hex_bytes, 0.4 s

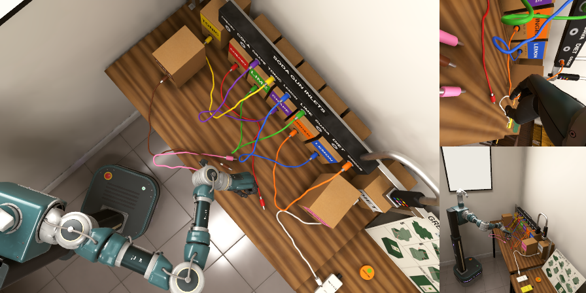R 118 1232 -67, 37 69 -62, 85 1 52, 6, tips 16 31 123, 16 61 124, 7 43 73, -10 40 65, -22 39 59. Base. Camera 1338, 1 100 9, 100 -1 0

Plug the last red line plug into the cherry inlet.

87E96FAD98C580F8BED6D7F27928247E886D81D7F4800809800800810800800800800800800
